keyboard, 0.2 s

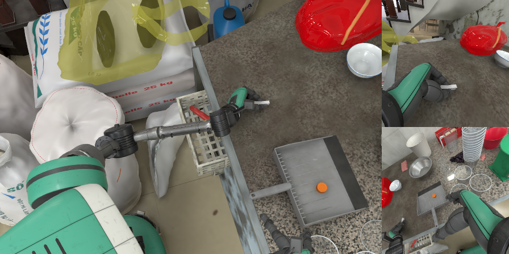R 168 964 146, -7 62 78, 86 44 -27, 96, tips 15 -12 123, 21 106 124, 4 106 125, -13 107 122, -28 104 102. L 164 1224 594, 73 68 11, 15 -1 -99, 2, tips 15 -33 125, 16 -56 126, 6 -44 71, -10 -40 63, -21 -39 57. Camera 2001, -5 92 38, 100 5 0

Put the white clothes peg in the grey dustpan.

L> x2 middle 0 0 -2 ring 0 0 -3 little 0 0 -1
